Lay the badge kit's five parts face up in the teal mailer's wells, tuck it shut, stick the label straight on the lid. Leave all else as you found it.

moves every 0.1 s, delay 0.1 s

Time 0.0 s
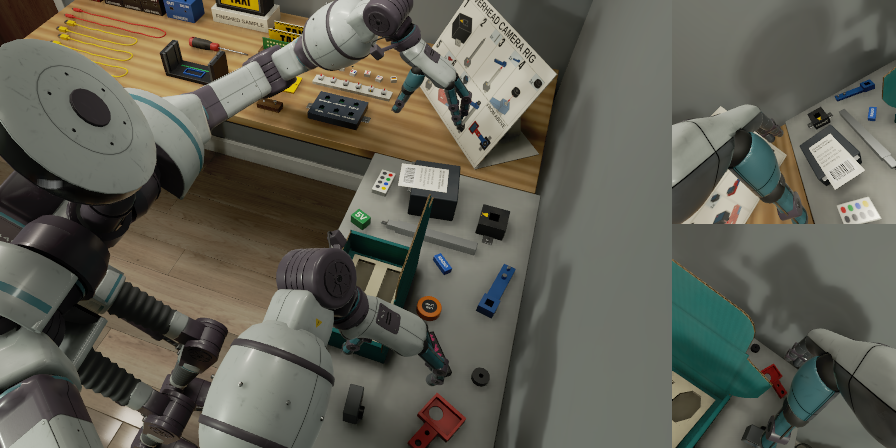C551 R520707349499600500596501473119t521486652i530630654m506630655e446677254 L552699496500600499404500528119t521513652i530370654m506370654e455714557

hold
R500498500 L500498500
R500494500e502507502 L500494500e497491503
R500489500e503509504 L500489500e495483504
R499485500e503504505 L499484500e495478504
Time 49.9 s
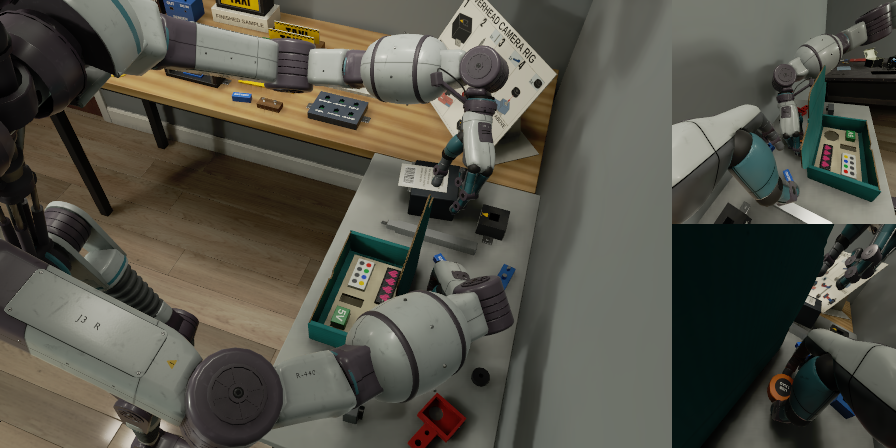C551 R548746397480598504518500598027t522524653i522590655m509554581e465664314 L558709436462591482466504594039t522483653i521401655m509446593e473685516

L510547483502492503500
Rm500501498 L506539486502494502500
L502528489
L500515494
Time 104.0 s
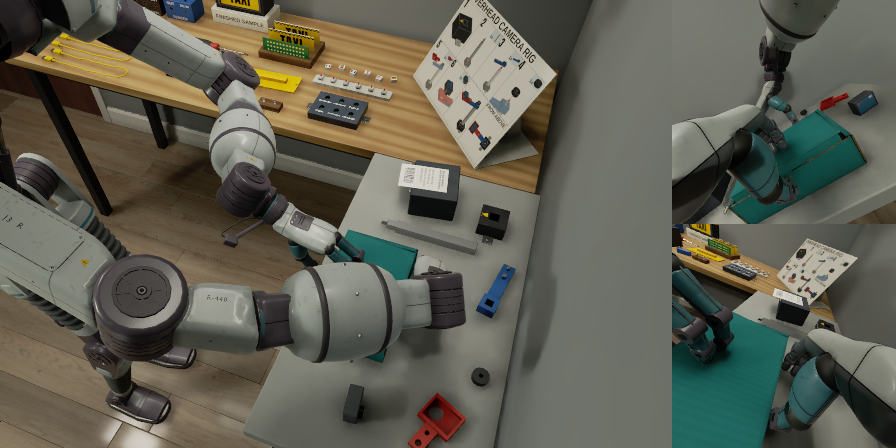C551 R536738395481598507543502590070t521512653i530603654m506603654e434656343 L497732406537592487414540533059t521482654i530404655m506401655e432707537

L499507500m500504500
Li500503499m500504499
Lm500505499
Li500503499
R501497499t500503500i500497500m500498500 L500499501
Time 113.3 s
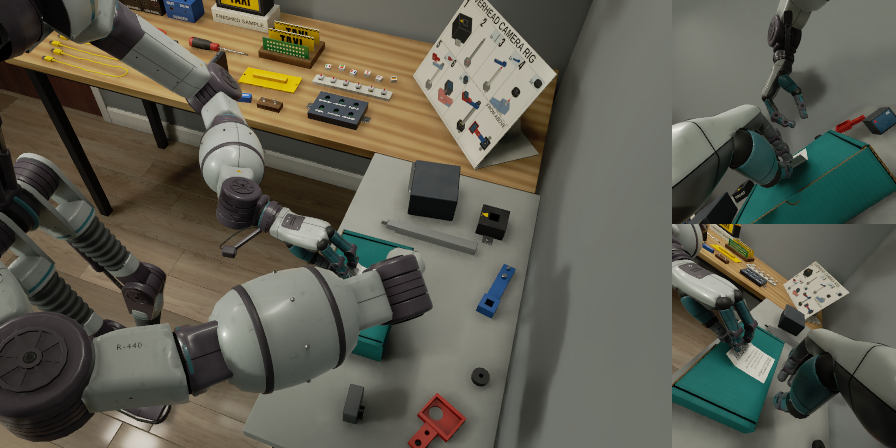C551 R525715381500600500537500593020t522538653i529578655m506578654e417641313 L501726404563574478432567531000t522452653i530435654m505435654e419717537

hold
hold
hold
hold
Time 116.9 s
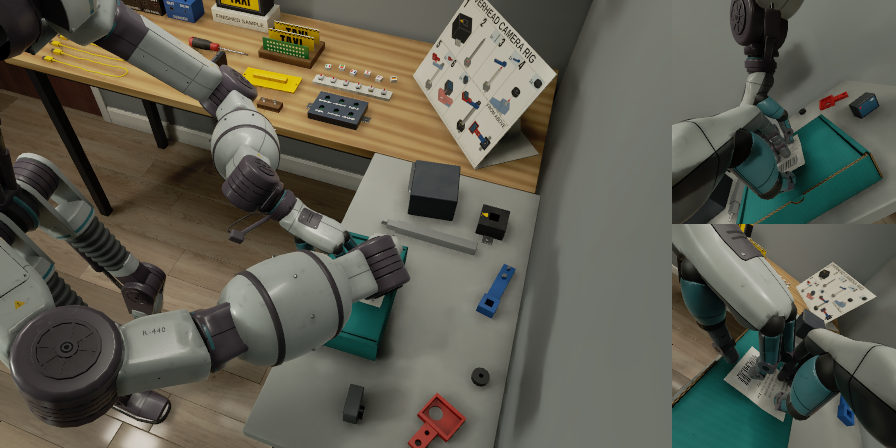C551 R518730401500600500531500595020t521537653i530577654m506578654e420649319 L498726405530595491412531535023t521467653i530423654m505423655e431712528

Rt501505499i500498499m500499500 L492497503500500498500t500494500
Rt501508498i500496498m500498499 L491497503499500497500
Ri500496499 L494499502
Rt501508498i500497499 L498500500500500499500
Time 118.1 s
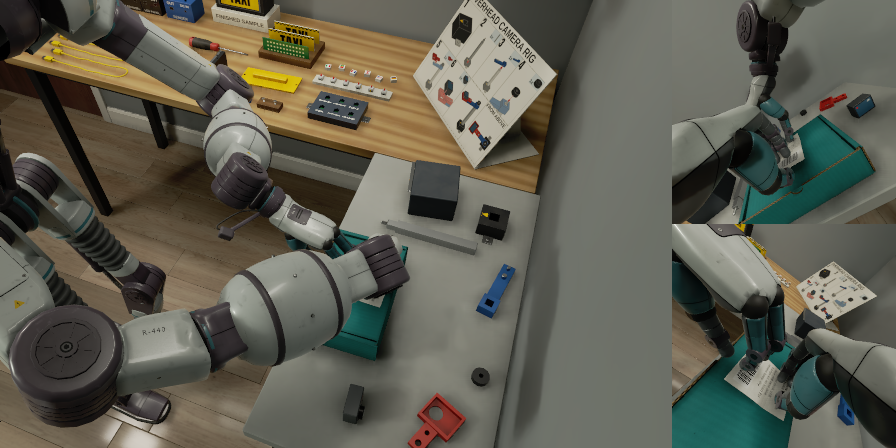C551 R518730401500600499531501595017t521539653i530575654m506578654e421649319 L495725406533594491413535534018t522461653i530423654m505423655e429713530

Ri500504501
R500509499t500495501
R500507499t501493501i500506501m500503500 L498499501
R500502499t501492501 L490497503
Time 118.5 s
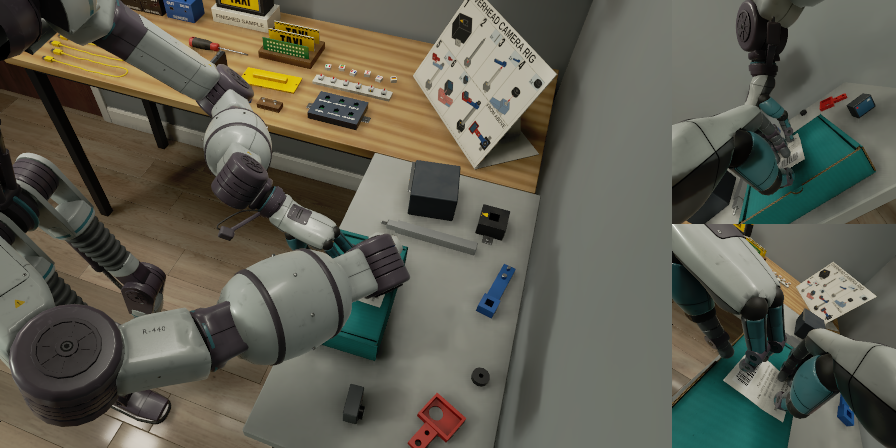C551 R518730401500600499531501595019t521539653i530578654m506579654e421649319 L495724406533594491413535534018t522461653i530423654m505423655e429713531

R496498500t501491501i501507500m500504500 L484495506t500504500i500496500m500496500e497500507
R488494503m500501500e494494490 L482494508t500508500i500492500m500492500
R482494505t500498500i500501500e492492488 L482491513t500511500i500489500m500489500
R479499507t499503499i500497500m500499500e491496490 L481488522t500512500i500488500m500489500
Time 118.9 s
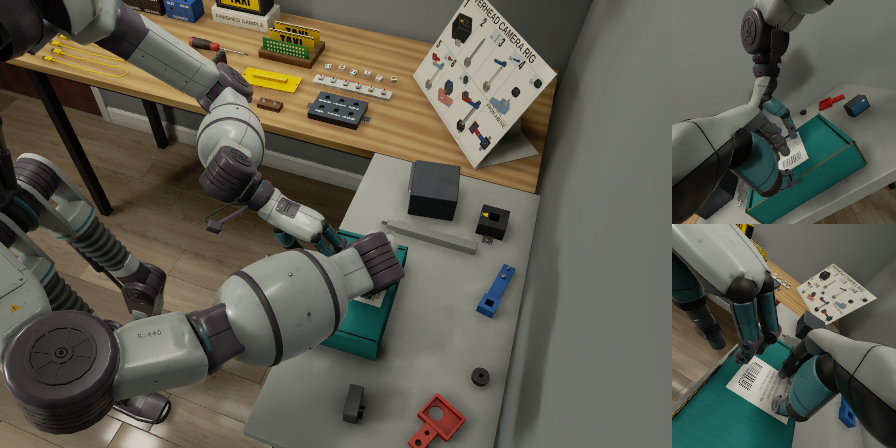C551 R514728402500600500531500595032t522530654i530584655m506582654e418647316 L488721410534594490413535534031t522468653i530416654m505416654e427713535

R482507506t499505499e492502494 L489486532500500501500t500512500i500489500m500489500
R491512503i500497500e496505498 L504482541500499502500t500511500i500489500m500489500
R498512501 L518480546t500511500i500489500m501489500
R501509501t500501500 L527480546500499502500t500509500i500491500m501491500
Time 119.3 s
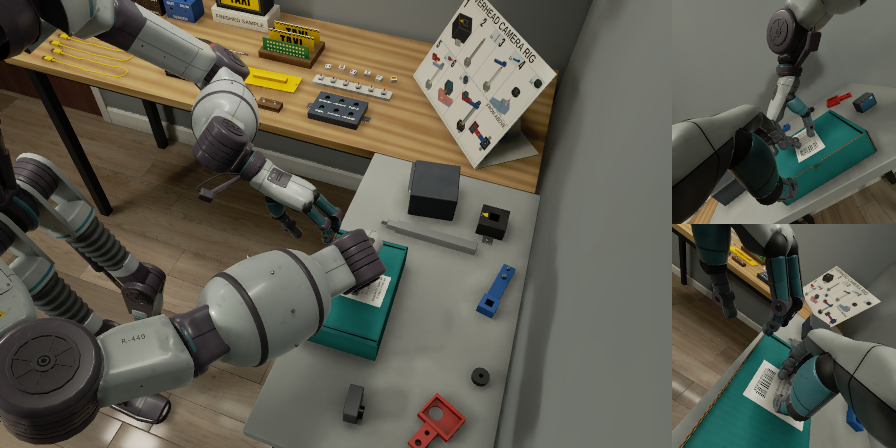C551 R509730404500600500531500595026t521534653i530580655m506581654e416647314 L488713426533594491412534534059t521481653i530402654m505402655e426705550

L531481544500499502500e503470538
L534481541500498502500e504469535
R501505499t500502500 L537480540e504469531
R500501499t500503500i499501500 L538480538499499501500e503470529
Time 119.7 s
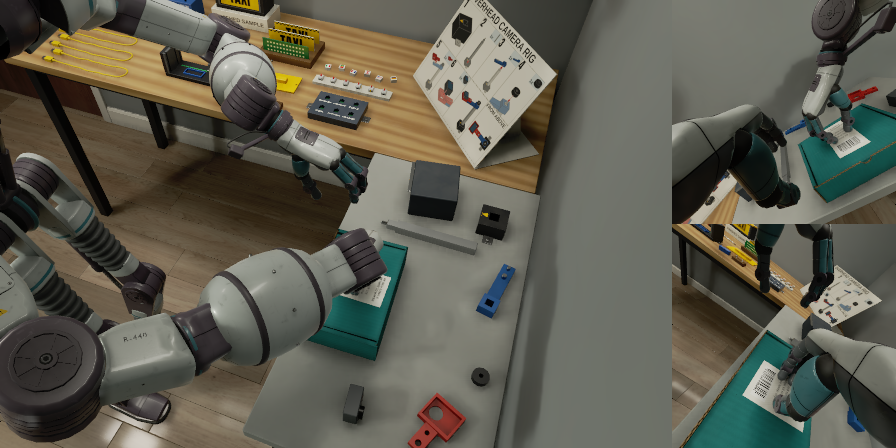C551 R509730404500600499531501595026t521534653i530580655m506581654e417647315 L502705444531595491411532532070t521487653i530397654m506397655e427692565

R497496501 L533483534499499501500
R489493504i499501500 L526486527499499501500
R482493506 L516491517
R479500506t500499500i501500500 L506496507
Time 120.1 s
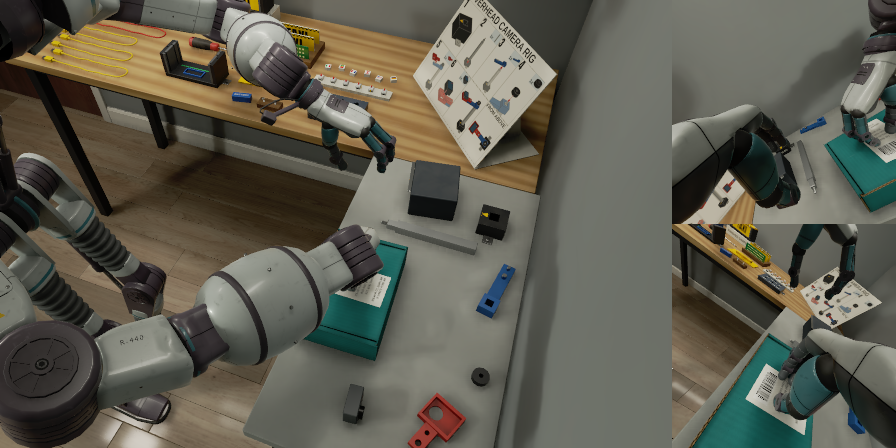C551 R505728405500600500531500595024t521536653i529581655m506581654e415646312 L513699456529595490410531530070t521487653i530397654m506397655e427683573

R483507505e494500494
R491511503e498502499
R499511500e499504501 L500502500
R501507500e500504501
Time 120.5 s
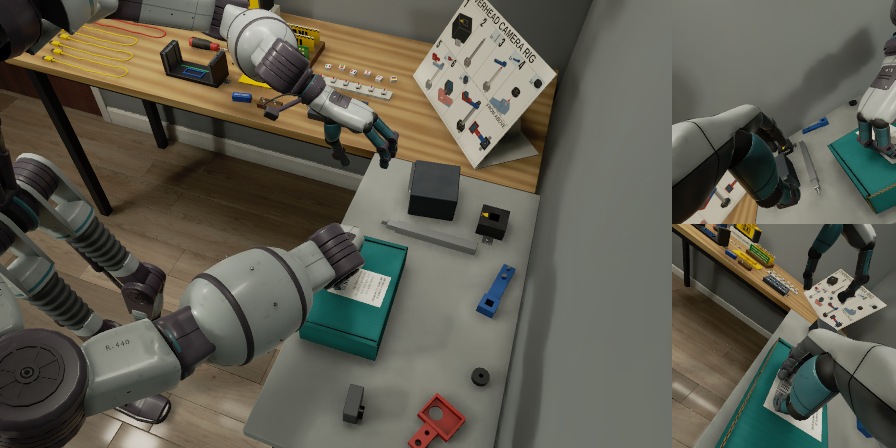C551 R501730406500600500531500595025t522535653i530581655m506581654e413646310 L513698456530595490410531530070t521487653i530397654m506397655e427683573

Re500504501
hold
R500504500
R500500500i499500500
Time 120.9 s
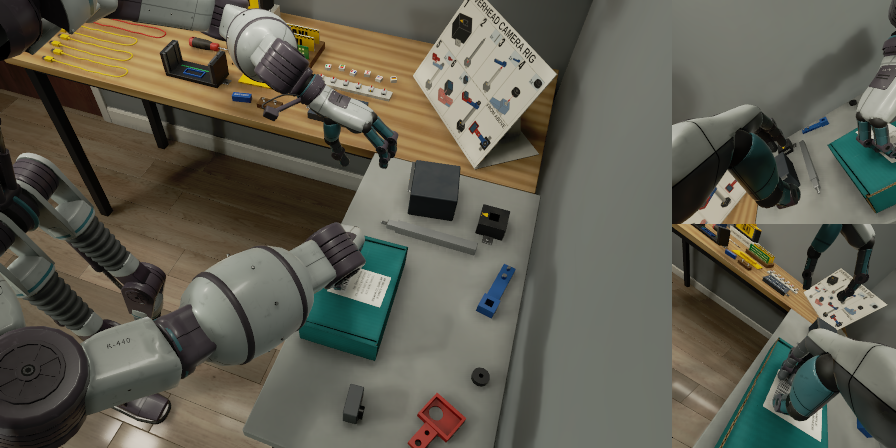C551 R501730407500600499531501595025t521535653i530581655m506581654e413646311 L513699457529595490410531530070t521487653i530397654m506397655e427683573

R505495498
R515491495
R525491492
R531497490i501500500e513502514
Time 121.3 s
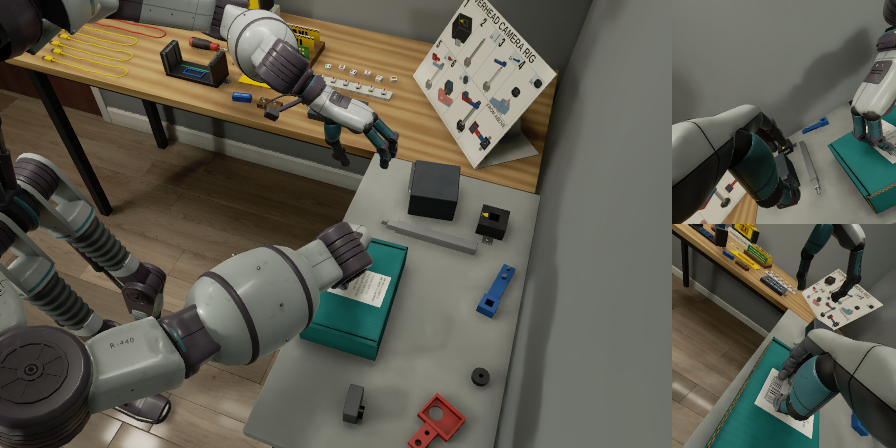C551 R506727405500600500531500595025t521535653i529581655m506581654e415646312 L513698457530595490410531530070t521487653i530397654m506397655e427683573

R533502490e514503516
R528506491e512505515 L501501500
R518509494e508506512
R508511497
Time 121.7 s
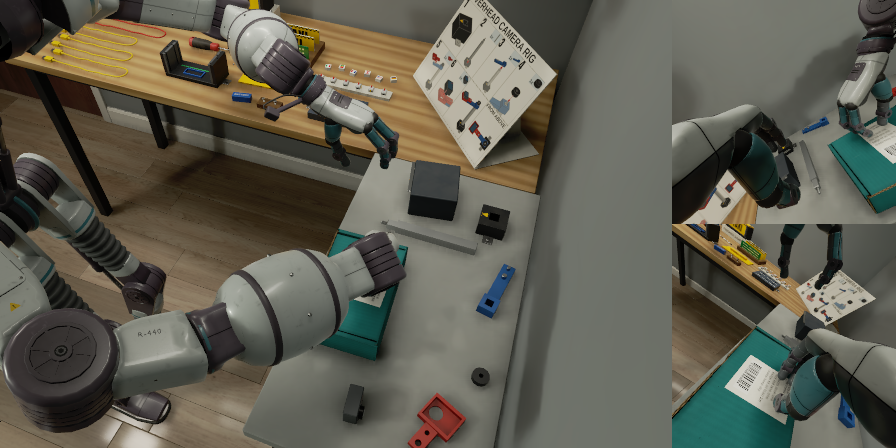C551 R518729401499600500531500595025t521535653i530581655m506581654e420648319 L514699457529595490410531530070t521487653i530397654m506397655e427683573

R502509499
R499509499
R500509500
hold
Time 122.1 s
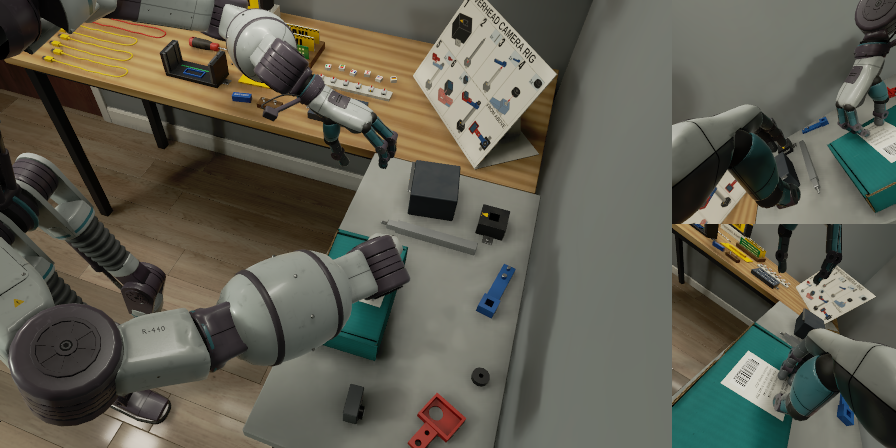C551 R518730401500600500531500595024t522536653i530580654m506581654e421649320 L513699457530595490410531530070t521487653i530397654m506397655e427683573

Ri499500500
Ri499501500
Rt498500500
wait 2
Ri500501501
Rm500501501
Ri500502501 L502500499
hold
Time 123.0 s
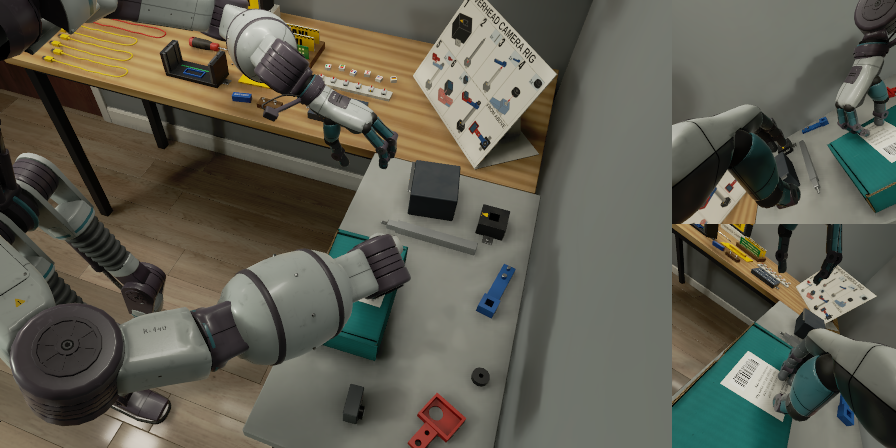C551 R518730401500600500531501595024t522535653i529580655m506580654e421649320 L513699457529595490410531530070t521487653i530397654m506397655e427683573

R500509499
hold
Rt497500501i501503501
R500508499
R500502499t497500500
R500495499t497499500i500503500
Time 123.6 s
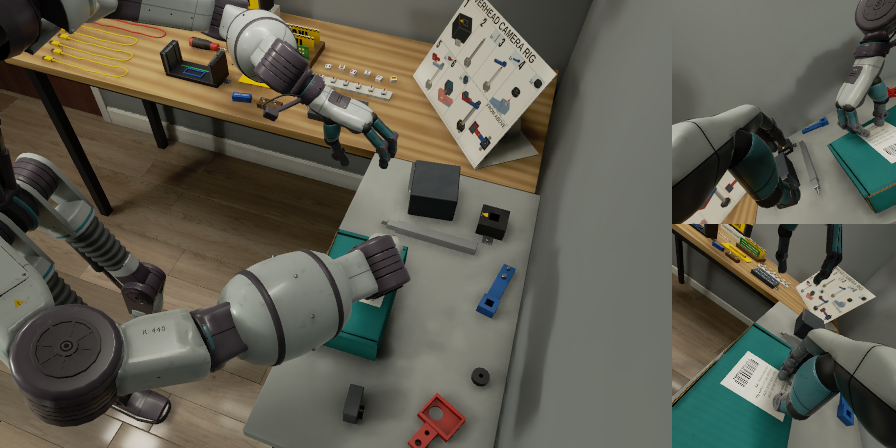C551 R518730401500600499531501595024t522536654i530581655m506581655e421649319 L513698456529595490410531530070t521487653i530397654m506397655e427683573

R498489498t498494500i500506500m500505500
R494485495t501492500i500507500m500508500
R485482488t502490500i500508500m500510500e488487483
R478478481t502489499i500509499m500510499e481484475
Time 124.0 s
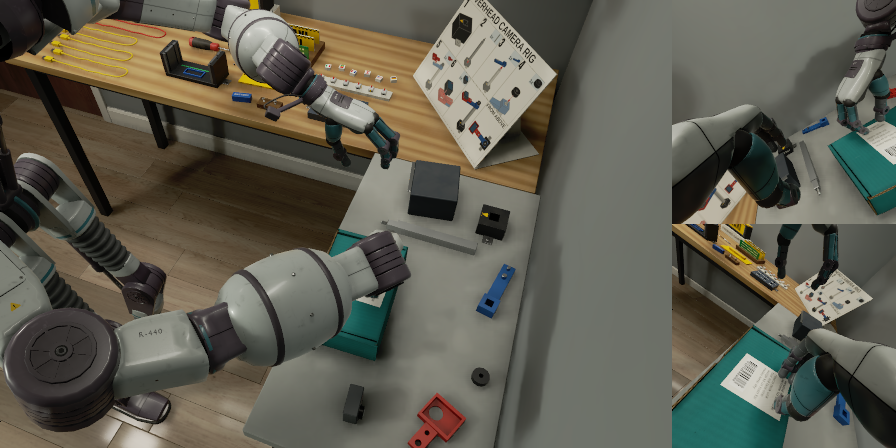C551 R517725399500600500531500595037t520530654i530587655m506587655e418645315 L514698456529595490410531530070t521487653i530397654m506397655e427683573

R474474475t501489499i500510499m500510499e476483471
R472474473t500488500i500511500m500511500e473485470
R474473472t500491500i500509500m500509500e472486472
R476474472e473487475
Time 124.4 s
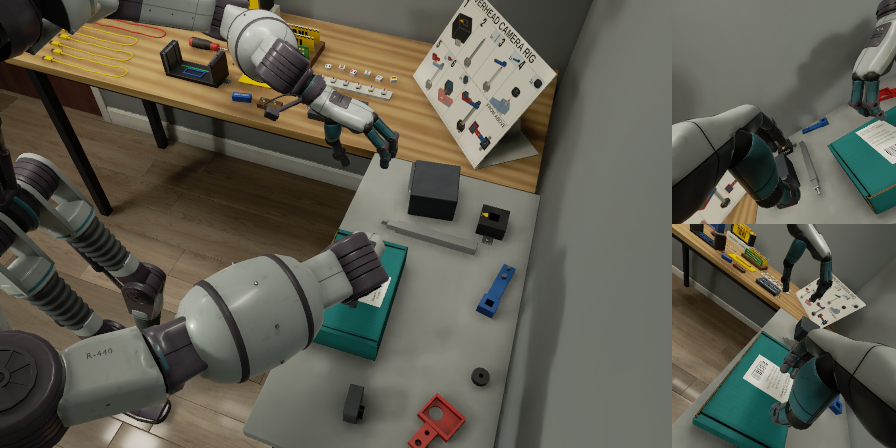C551 R506714389501600500531500595062t521517653i530600655m506600654e406638302 L514698456529595490410531530070t521487653i530397654m506397655e427683573

R481480477e478489482
R487488483e485493488
R494494491
hold
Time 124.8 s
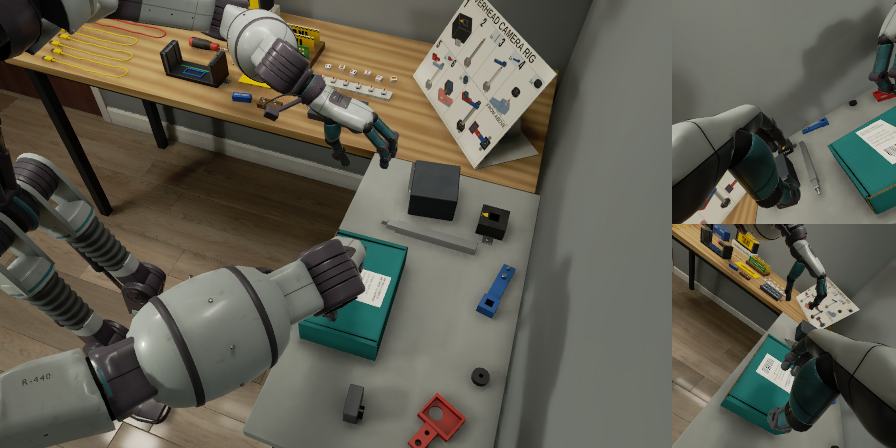C551 R499706380501600500531500595069t521513653i530603655m506603654e399635296 L513698456530595490410531530070t521487653i530397654m506397655e427683573

hold
hold
hold
hold
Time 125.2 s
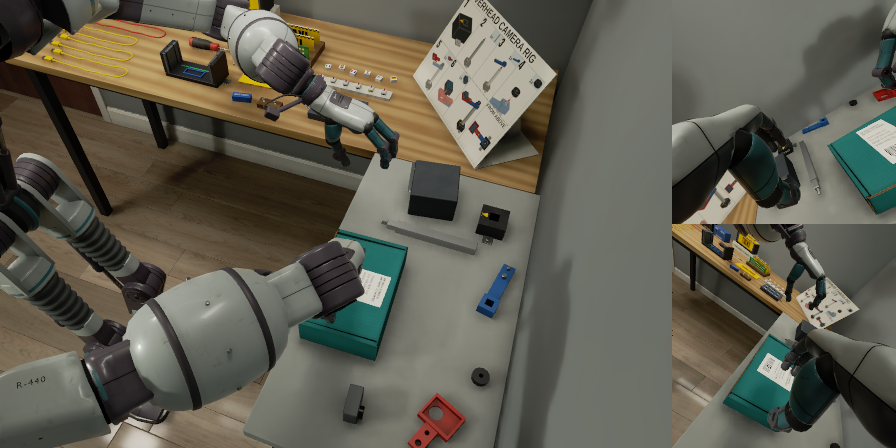C551 R499706380500600500531500595069t521513653i530603655m506603654e399635296 L514698456529595490410531530070t521487653i530397654m506397655e427683573

R499501500
hold
hold
hold
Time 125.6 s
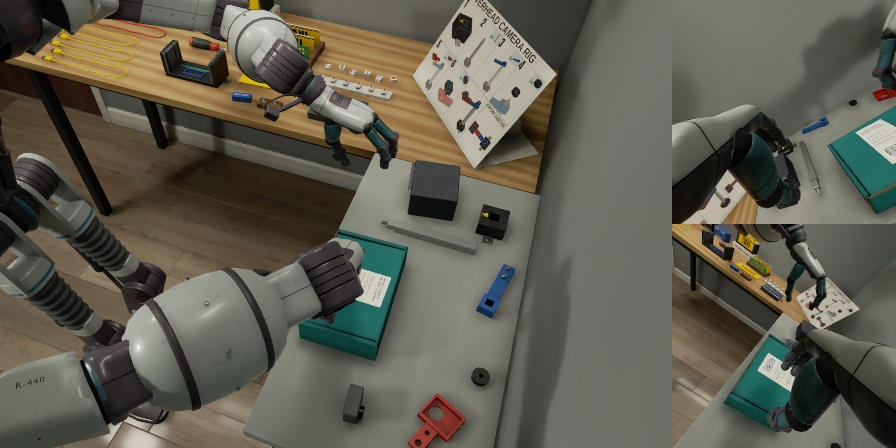C551 R498706379500600500531500595069t521513653i530603655m506603654e399635296 L514699456529595490410531530070t521487653i530397654m506397655e427683573

hold
hold
hold
hold
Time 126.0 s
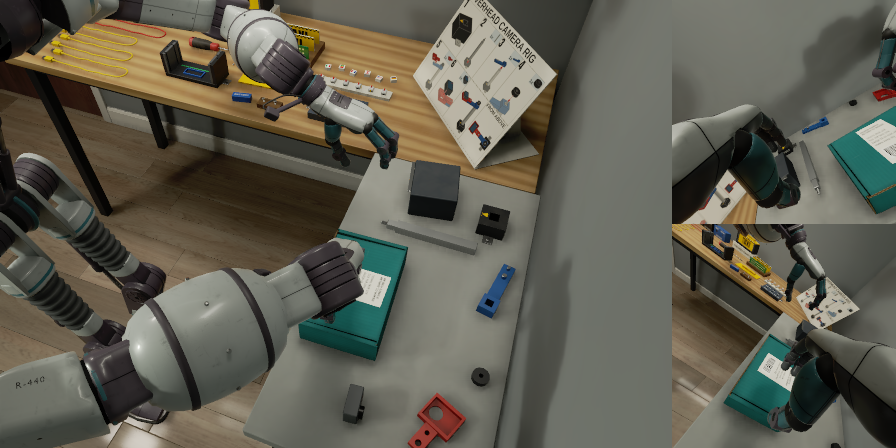C551 R498706379500600500531500595069t521513653i530603655m506603654e399635296 L514699456529595490410531530070t521487653i530397654m506397655e427683573

done
